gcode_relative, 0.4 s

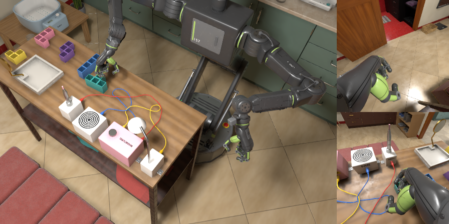R 442 -329 131, 20 46 -87, 73 -66 -18, 21, tips 17 22 106, 17 72 108, 7 43 74, -10 40 66, -21 39 59. L 499 368 151, 44 -23 -87, -16 -97 17, 21, tips 17 -22 106, 17 -72 107, 7 -43 75, -10 -40 66, -22 -39 59. Base. Camera 1119 429 1277, -48 -29 -83, -55 83 3

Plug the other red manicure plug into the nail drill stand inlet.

M2
